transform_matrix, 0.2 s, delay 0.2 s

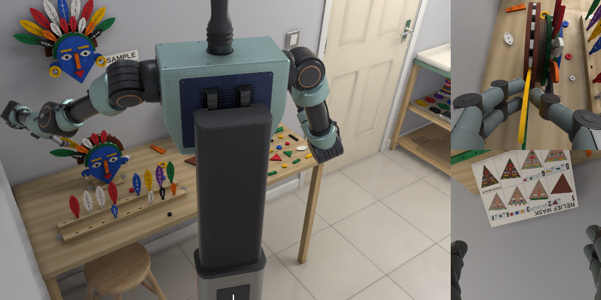R 527 -237 1225, 77 19 -60, -15 98 12, 126, tips 0 -75 146, 12 74 147, -12 74 147. L 528 519 1024, 28 -56 -78, -92 -38 -6, 3, tips 0 11 145, 12 -9 146, -12 -9 146. Base. Camera -938 203 1979, 79 -18 -58, -21 -98 1
right matrix: -0.615 -0.151 0.774 0.527 -0.001 0.982 0.191 -0.237 -0.788 0.117 -0.604 1.225; gripper: 0.126; thumb: 0.000 -0.075 0.146; index: 0.012 0.074 0.147; middle: -0.012 0.074 0.147
left matrix: 0.269 -0.922 0.278 0.528 -0.738 -0.383 -0.556 0.519 0.619 -0.055 -0.783 1.024; gripper: 0.003; thumb: 0.000 0.011 0.145; index: 0.012 -0.009 0.146; middle: -0.012 -0.009 0.146
base: 0.000 0.000 0.000

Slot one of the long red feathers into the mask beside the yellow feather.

right matrix: -0.615 -0.151 0.774 0.526 0.000 0.982 0.191 -0.237 -0.788 0.118 -0.604 1.225
left matrix: 0.277 -0.923 0.267 0.516 -0.772 -0.379 -0.511 0.545 0.573 -0.064 -0.817 1.054; gripper: 0.022; thumb: 0.000 0.020 0.145; index: 0.012 -0.019 0.146; middle: -0.012 -0.019 0.146
